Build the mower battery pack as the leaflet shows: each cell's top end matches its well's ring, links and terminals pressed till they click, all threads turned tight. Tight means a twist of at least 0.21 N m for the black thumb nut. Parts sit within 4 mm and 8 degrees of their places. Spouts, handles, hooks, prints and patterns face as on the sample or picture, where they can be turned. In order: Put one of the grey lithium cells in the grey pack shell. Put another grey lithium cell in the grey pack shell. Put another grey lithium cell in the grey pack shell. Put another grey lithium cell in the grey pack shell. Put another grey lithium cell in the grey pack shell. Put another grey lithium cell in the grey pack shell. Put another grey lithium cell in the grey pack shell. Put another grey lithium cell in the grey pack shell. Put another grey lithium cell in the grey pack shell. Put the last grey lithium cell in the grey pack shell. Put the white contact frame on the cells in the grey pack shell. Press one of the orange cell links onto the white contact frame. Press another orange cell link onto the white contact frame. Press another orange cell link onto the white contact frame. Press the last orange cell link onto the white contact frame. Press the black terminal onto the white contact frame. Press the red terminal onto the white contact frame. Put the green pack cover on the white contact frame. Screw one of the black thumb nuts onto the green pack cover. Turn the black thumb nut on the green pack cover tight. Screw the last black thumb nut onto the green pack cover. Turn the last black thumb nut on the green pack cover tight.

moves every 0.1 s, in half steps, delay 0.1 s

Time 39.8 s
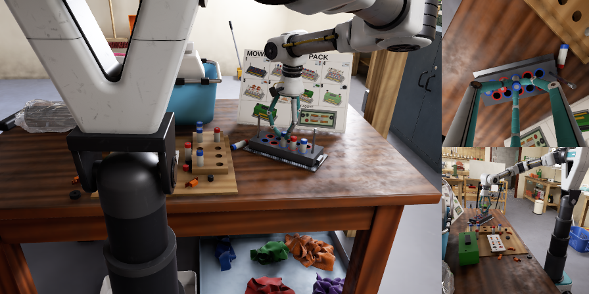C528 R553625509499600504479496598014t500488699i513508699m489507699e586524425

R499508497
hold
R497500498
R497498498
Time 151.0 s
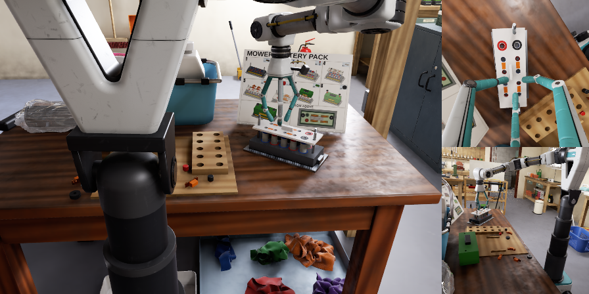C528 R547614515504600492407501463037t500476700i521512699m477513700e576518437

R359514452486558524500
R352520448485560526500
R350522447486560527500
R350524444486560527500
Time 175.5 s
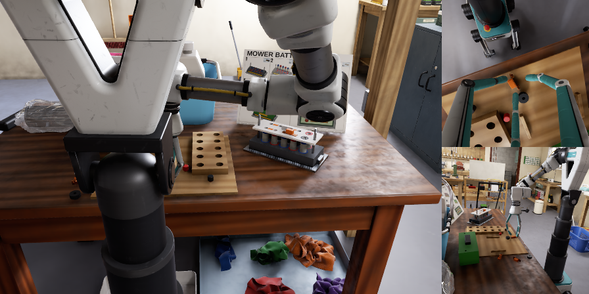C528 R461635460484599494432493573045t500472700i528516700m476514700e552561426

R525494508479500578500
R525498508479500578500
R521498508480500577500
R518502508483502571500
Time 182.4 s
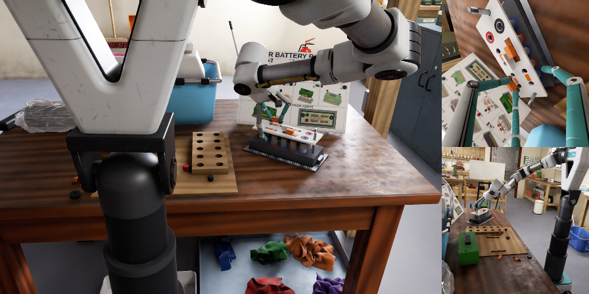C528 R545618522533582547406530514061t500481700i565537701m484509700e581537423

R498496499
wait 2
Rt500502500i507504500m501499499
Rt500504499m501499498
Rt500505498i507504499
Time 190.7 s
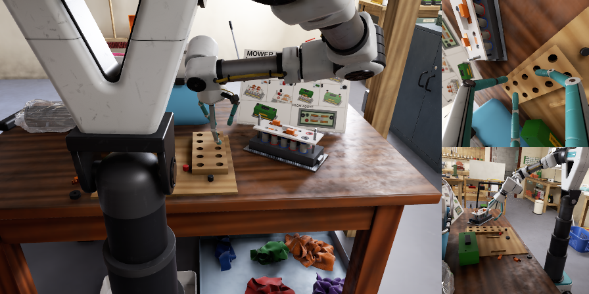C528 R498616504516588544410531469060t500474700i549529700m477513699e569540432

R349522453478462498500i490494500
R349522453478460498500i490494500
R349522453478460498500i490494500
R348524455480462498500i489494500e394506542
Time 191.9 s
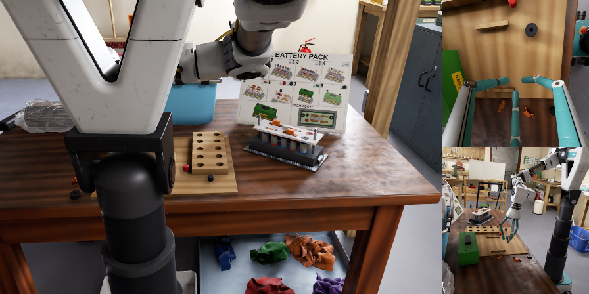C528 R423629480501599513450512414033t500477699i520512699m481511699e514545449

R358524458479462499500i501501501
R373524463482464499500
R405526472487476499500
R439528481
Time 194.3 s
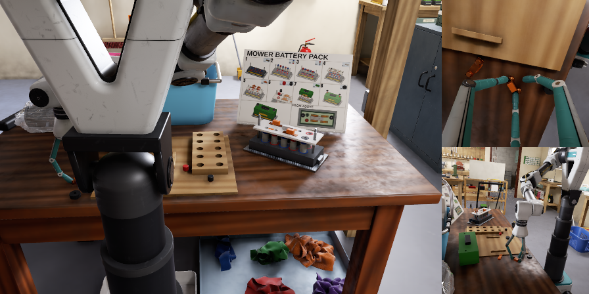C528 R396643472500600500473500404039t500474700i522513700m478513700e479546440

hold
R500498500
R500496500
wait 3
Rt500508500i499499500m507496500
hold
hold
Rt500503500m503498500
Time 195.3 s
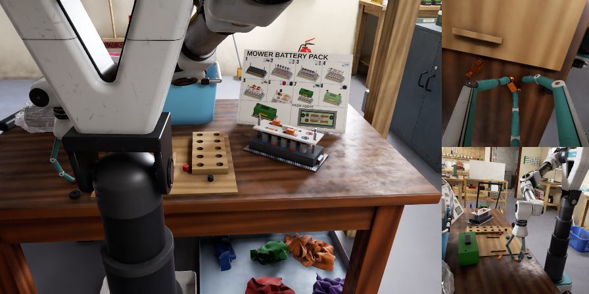C528 R396643472500600500473500404030t500480700i521512700m482511700e479546440

Rt500504499m505496499
Rt500505499m506494499
Rt500506498m507492498
Rm507491497
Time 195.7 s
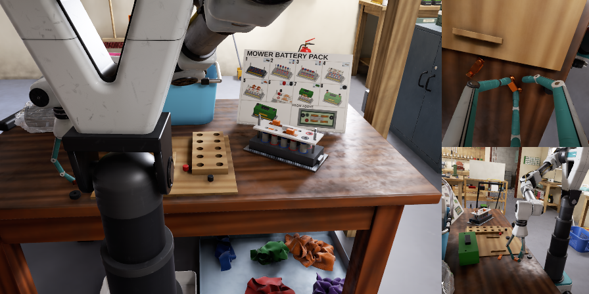C528 R396643472500600500473500404029t500482700i521512700m484511700e479546440

Rt500507497m508490496
hold
hold
hold
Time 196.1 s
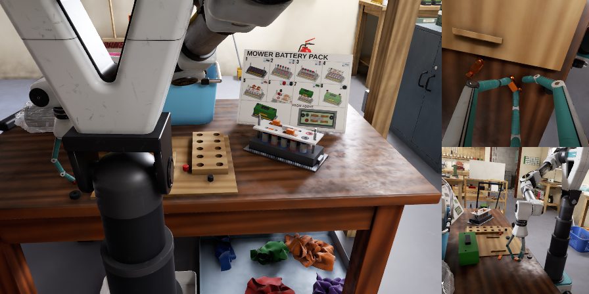C528 R396643472500600500473500404028t500482699i521512700m485510700e479546440

R499482497
R502468497500502500500
R515462495500512500500
R530468492500524500500
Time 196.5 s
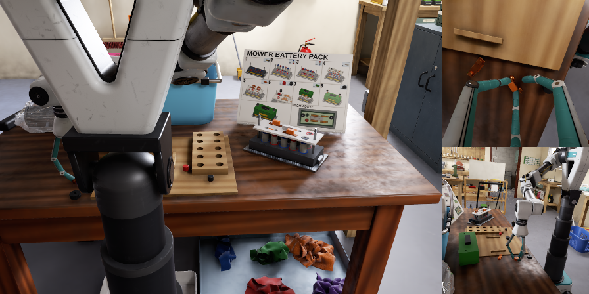C528 R396641472500600500473500404028t500482699i521512700m485510700e479545441

R540478491500544500500e551508516
R543486490500560500500
R548492489500572500500
R552496487498578499500
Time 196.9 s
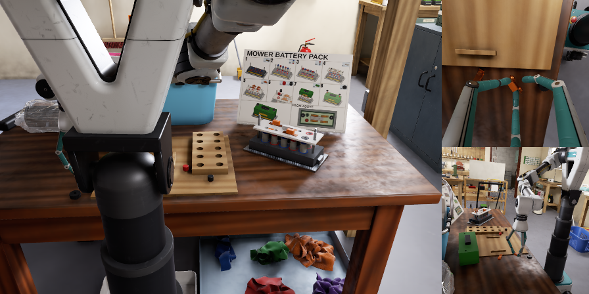C528 R401637471499600501454500411028t500482699i521512700m485510700e487546443

R556496487500578500500
R558496488500580500500
R559496486500580500500
R559496486500580500500
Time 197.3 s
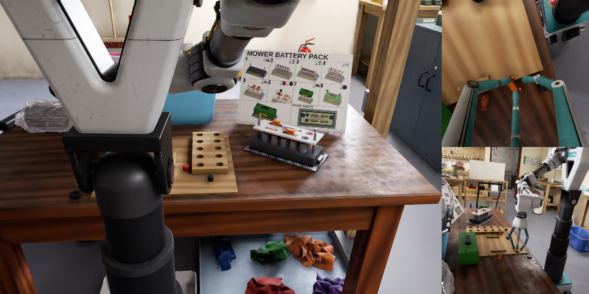C528 R409636469499600500421500438028t500482699i521512700m485510700e497552442

R559496486498578499500
R556498487498578499500
R554498488499578497500
R548500489501578498500
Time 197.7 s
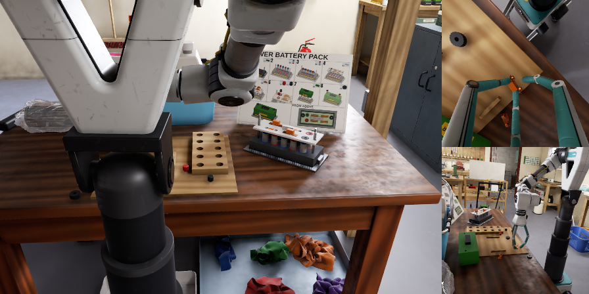C528 R418636468499600500404499473028t500482699i521512700m485510700e507558439

R541500489501572498500
R536502491500562500500e530524476
R530510492500542500500
R525516494
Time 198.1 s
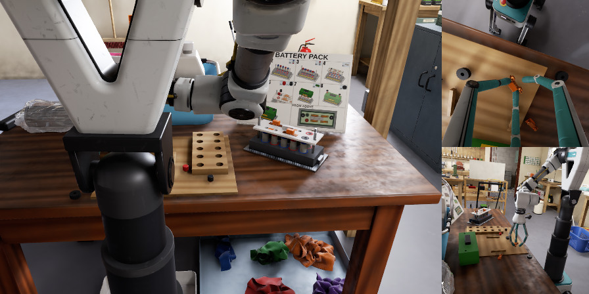C528 R427636466500600501402500519028t500482699i521512700m485510700e513564434

R516516496
hold
hold
hold
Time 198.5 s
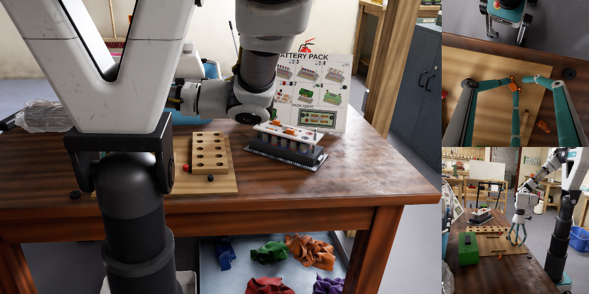C528 R430639465500600500404499528028t500482699i521512700m485510700e516565432

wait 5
R497498498
hold
hold
hold
R497504498505500496500
R494508499507500492500
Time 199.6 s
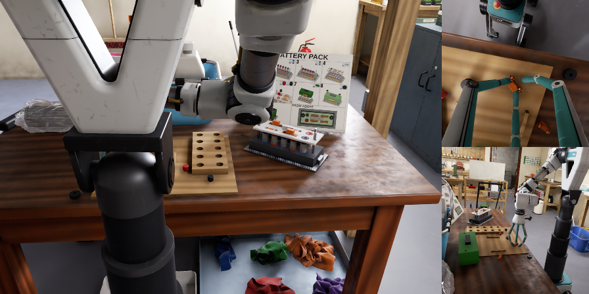C528 R430639465500600500404500528028t500482699i521512700m485510700e515565432

R493510496507500492500
R495510497
R497506498
hold
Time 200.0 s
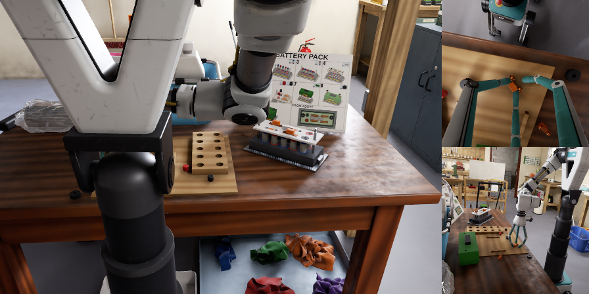C528 R430640465503600504404502528028t500482699i521512700m485510700e513565432

Rt500501501m500498500
Rm500498499
Rt500503501i500501500m500496499
Rt500505500m501495498
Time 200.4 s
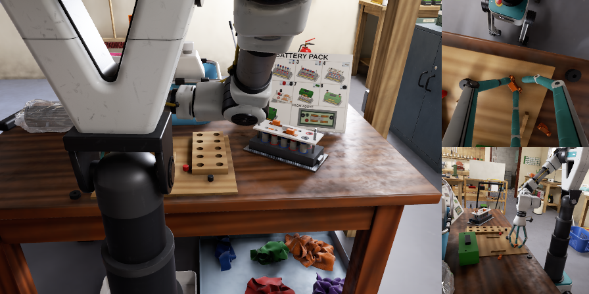C528 R429641465503600504404502528029t500480700i521512699m484510700e513565432

Rt500502500m501498499
Rt500499499i500499500m501500500
Rt500498499i501500500m500501500
Rt500497499i502501500m499501500
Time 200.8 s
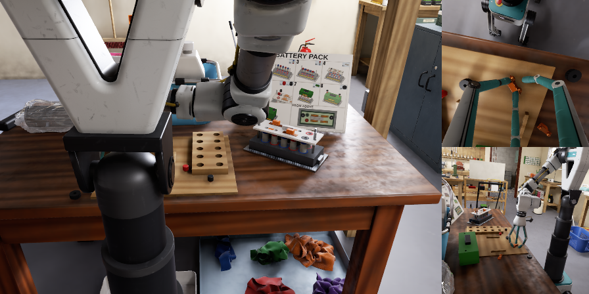C528 R429641465503600504404502528030t500481701i521512699m483511700e513565432

Rt500497500i503502500m498501500
Rt500497500i504502500m498502500
Rt500494500i508504501m494503500
Ri509505501
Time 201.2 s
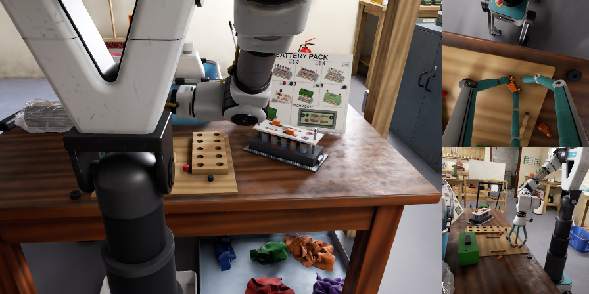C528 R430641466503600504404502528034t500477700i522512699m481512700e513565432

Ri509505502
Ri508505502m499500500
hold
Rt500501500i507505502
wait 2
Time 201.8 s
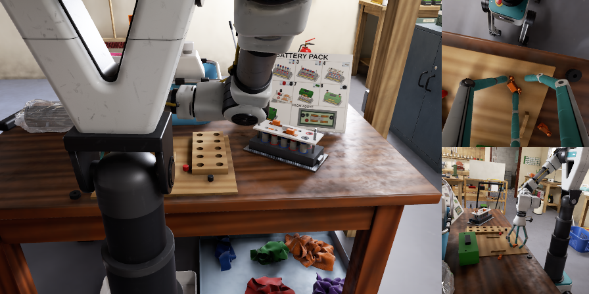C528 R430641466503600504404502528045t500473700i528516699m476514700e513565432

R497492498i507505501
R497476498
R500466500495500504500i505504501
R506462506485500514500i496498500
R512470512470498527500i493495500
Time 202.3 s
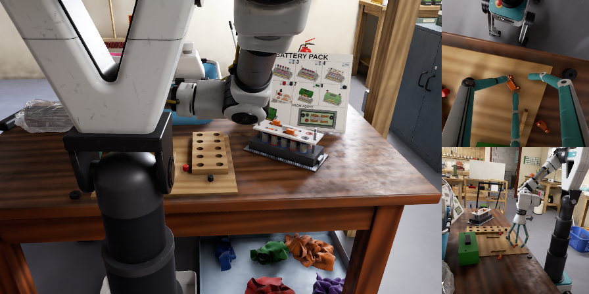C528 R429637465502600502404501528050t500473700i534520700m476514700e513565432

R514480515458498540500i492495499
R517486519449498551500i494496499
R517492519444498555500
R517494519443498557500
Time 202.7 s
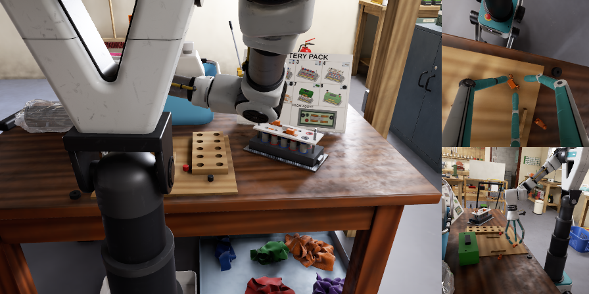C528 R431634466481596479405487528043t500473700i525515700m476514700e521564433

R515498518441498556500
R513500517444500555500
R510502515449500551500
R506506510460500541500
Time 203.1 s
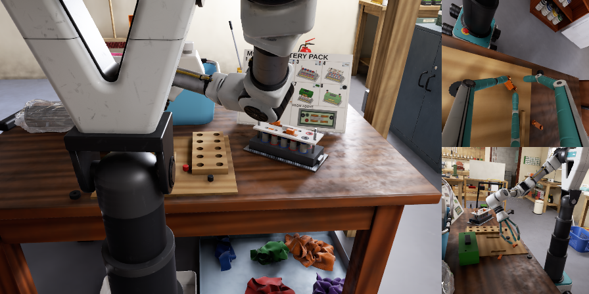C528 R432633468455575451412469535043t500473700i524514699m476514700e524564433

R503514506472500528500
R502514501
R502510501494500506500
hold
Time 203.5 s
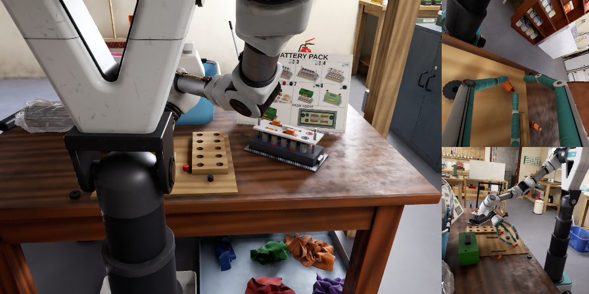C528 R432634468444558441417461540042t500473700i524514699m476514700e517562435

hold
hold
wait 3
R497508494t500502500i499499500m502499500
R494516490t500509498i490494498m510494497
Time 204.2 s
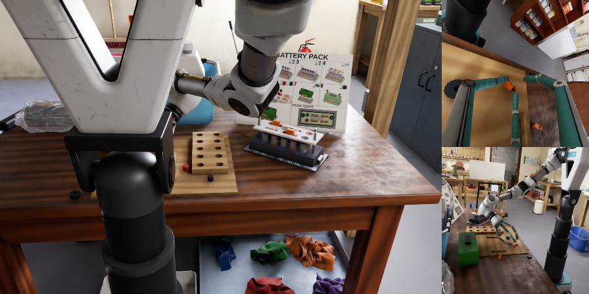C528 R432634469444557441417461540042t500473700i524514699m476514700e516562436

R491522488t500502500i498499500m502499500
R490520489t500505499i494497499m506496499
R493514491t500497501i503502501m497502501
hold
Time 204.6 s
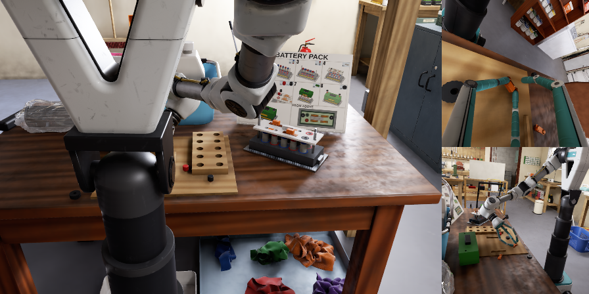C528 R431638467444557440417461540029t500479699i518511699m482510699e514562435

hold
hold
R498498499
hold
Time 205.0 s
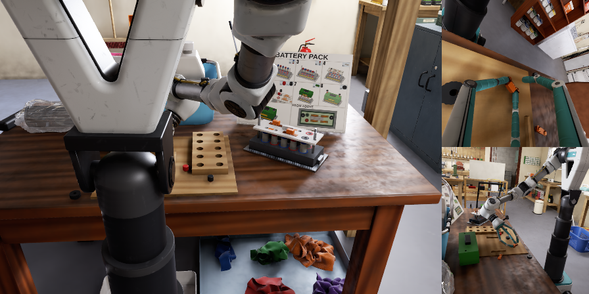C528 R431639467444558441417461540035t500476700i521512699m479512699e514562435

Rt500506500i513507501m505497500
Ri516509503
Ri516509502
Rt500503499i516509501m503497500
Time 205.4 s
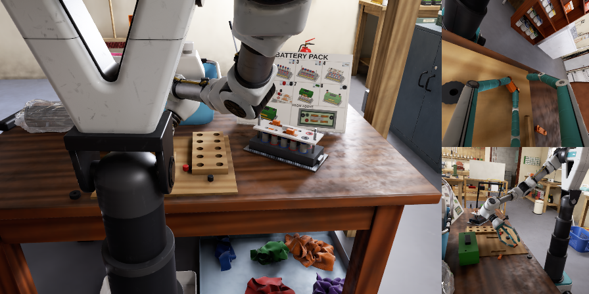C528 R431639467444558441417461540040t500481700i534520702m483511699e514562435

Rt500504499i516509500m505496500
Rt500506499i516509500m507494500
Rt500506499i516510499m508493499
Rt500507498i514508498m508491497
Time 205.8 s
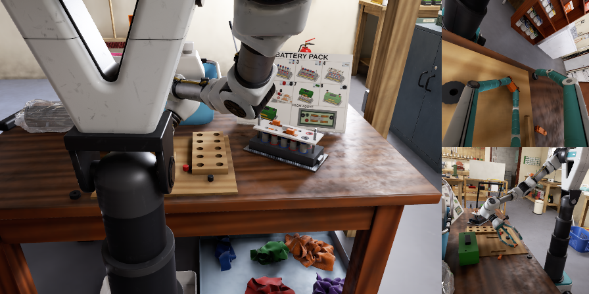C528 R431639467444558441417461540053t500482700i554531702m484511701e514562435

Ri512507499m507490496
hold
hold
hold
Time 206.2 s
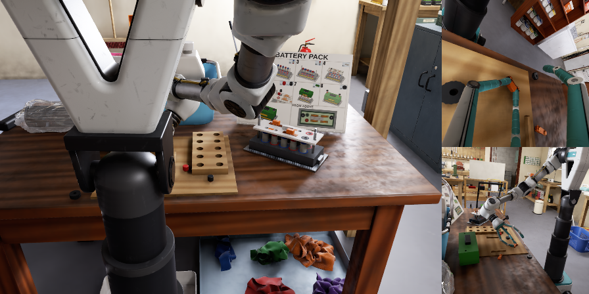C528 R431639467444558441417461540064t500482700i568539701m484510701e514562435

R499482497
R504464500503502499500
R532452509511500493500
R567450521520498486500
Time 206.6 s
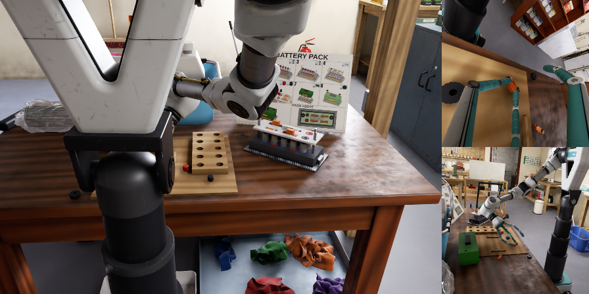C528 R431636467444558441417461540064t500482700i568540701m484510701e515563435

R603452530530496476500
R628456538536494470500e619476498
R640458543540494468500e621468499
R644460543541494466500
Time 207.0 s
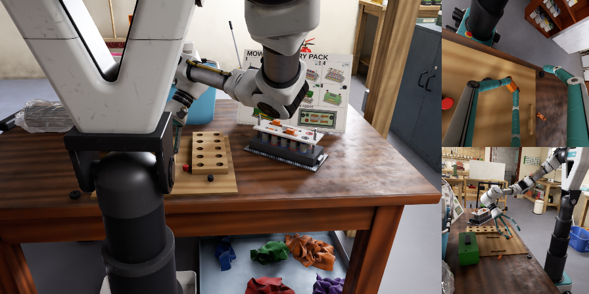C528 R448630473453574451412466532064t500482700i568540701m484510701e532562433

R646462544541494466500
R644462543541494466500
R644464543541494466500
R643464545542494464500
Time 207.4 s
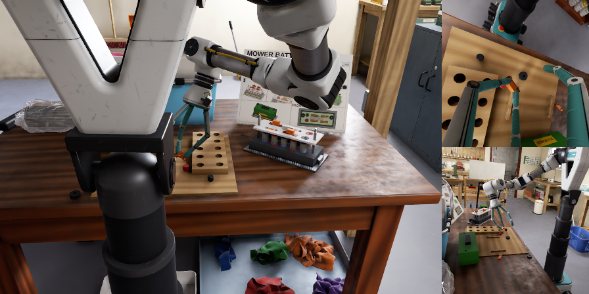C528 R473625482470590469406476523064t500482700i568540701m484510701e550556432

R644464543542494464500
R644466543542494464500
R644466543544494465500
R644468543544494465500
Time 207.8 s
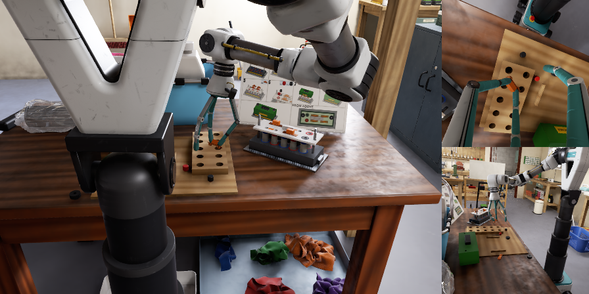C528 R498620491489599491402491516064t500482700i568539701m484510701e564550428

R644468543544494465500
R644468543542494464500
R644470543542494464500
R644470543542494464500
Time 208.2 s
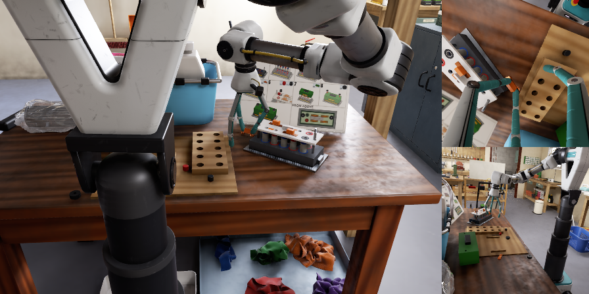C528 R523615499508599515401506512064t500482700i568539701m484510701e577544421

R644472543544494465500
R642476542544494465500
R627498537539494470500
R601522529531496474500
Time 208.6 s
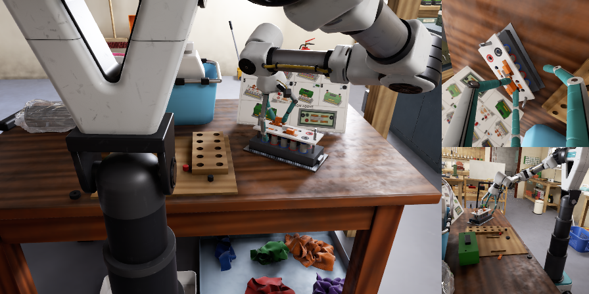C528 R548611508525589538403522513064t500482700i568539701m484510701e587540412

R564542517
R532546509
R511532502505500496500
hold
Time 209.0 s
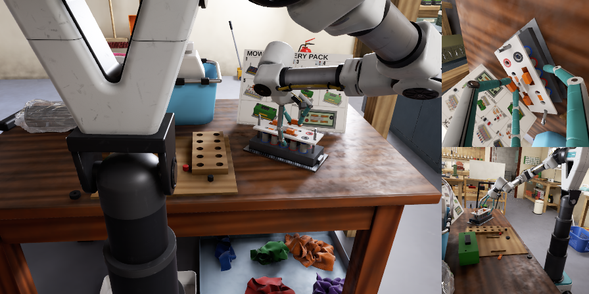C528 R560617512532582547405529514064t500482700i568539701m484510701e589540406

R497504498
hold
hold
hold
hold
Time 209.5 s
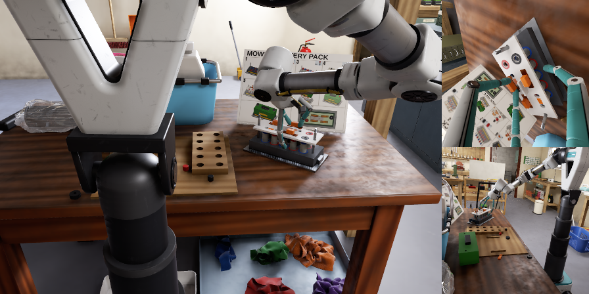C528 R560618512533582548406530514064t500482700i568539701m484510701e589542406

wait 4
Rt500501500i506504500m500497498
Rm500496497
Rt500501499i506503499
Rt500503498i506503499m503494497
Rt500504498i506503499m505494498
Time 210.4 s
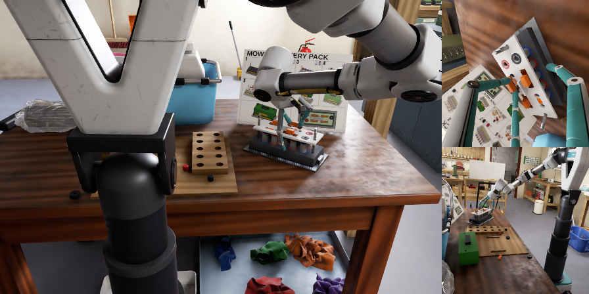C528 R560618512533582548406530514071t500481700i575543701m482510699e589542406

Rt500506498i505503499m507493499
hold
hold
hold
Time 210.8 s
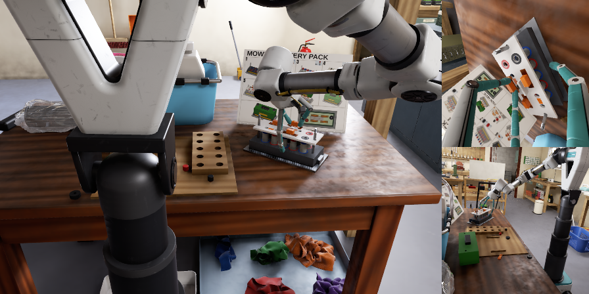C528 R560618512533582548406530514075t500481699i581547699m483509700e589542406

R498500496509498493500e504498493
R497506494516496489500
R498506492516496489500
R497504494
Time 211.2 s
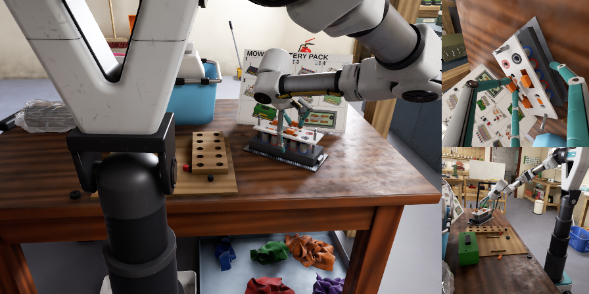C528 R560619512534579551406532515075t500481699i581547699m483509700e589542405

hold
hold
hold
hold
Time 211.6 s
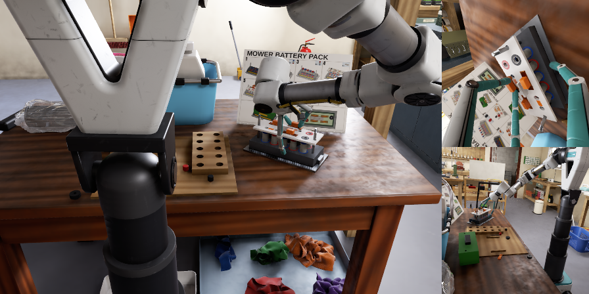C528 R560619512536576554407534515075t500481699i581547699m483509700e589543404

R498498499
R498502499
R498506499
R498508496
R498508496
R499508497
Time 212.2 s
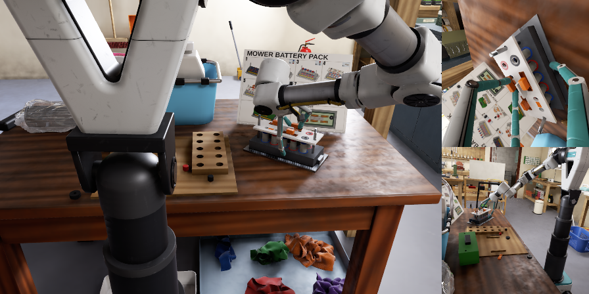C528 R560620512536576555407534515075t500481699i581547699m483509700e589543404

R498506499
hold
hold
Rt500502501m503499499
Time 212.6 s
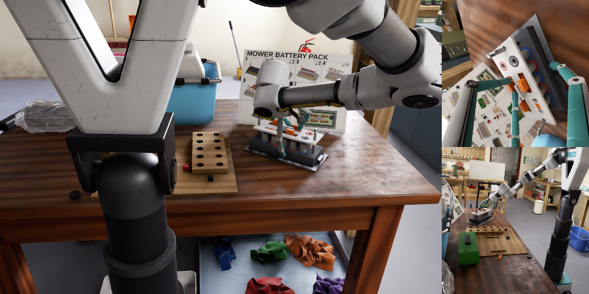C528 R560621512536576555407534515075t500481699i581547699m483509700e588544404

Rt500503502m505499499
Rt500504502m507499499
R499502497t500506500m509499498
R498510499t500507498m510498498
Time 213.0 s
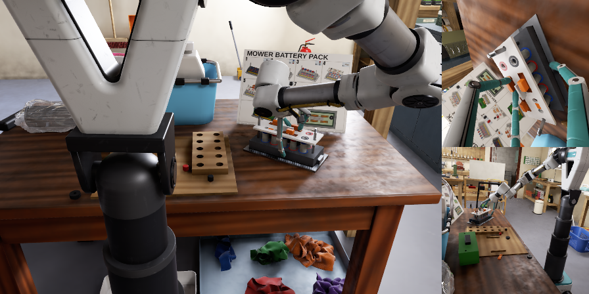C528 R560621512536575555407534515075t500481702i581547699m483510700e588544404

R498518499t500505496m510496497
R497524498
R498530496t500502497m502498500
Rt500505498m502498501
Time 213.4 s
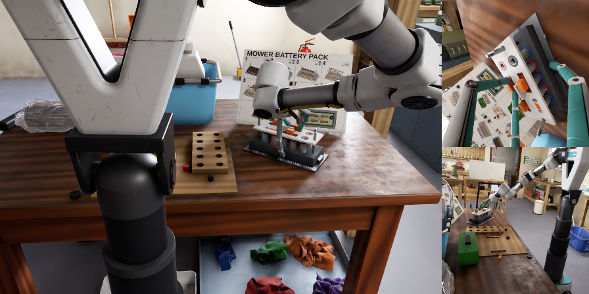C528 R559622512536575555407534515075t500480700i581547699m484509699e588544404

Rt500508498m503500501
R502516497t500512498m505503502
R502508497t500510499m508506502
R502502497t500509500m510508502
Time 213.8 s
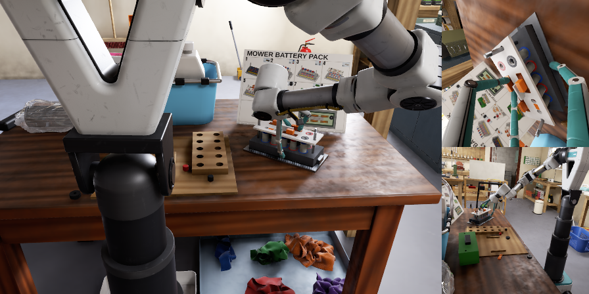C528 R559622512537574556407534515076t500479699i581547699m482507699e588545404

R501498498
R498498499t500503499m503501499
Rt500503498m504499497
Rt500503497m503499497
